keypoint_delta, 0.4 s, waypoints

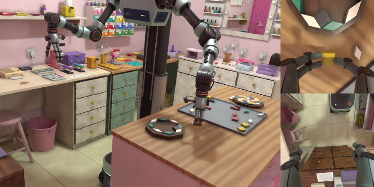R -516 388 1673, 0 100 0, 73 0 -68, 126, tips 0 -75 146, 12 74 147, -12 74 147. L 332 566 1232, 0 100 0, 14 0 99, 27, tips 0 24 130, 12 -20 131, -12 -20 131. Base. Camera 629, 3 33 94, 100 -8 0

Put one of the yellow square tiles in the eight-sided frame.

R500500500500500499500500499 L500500500498500486502500514t500491496i500507497m500507497 B521484421
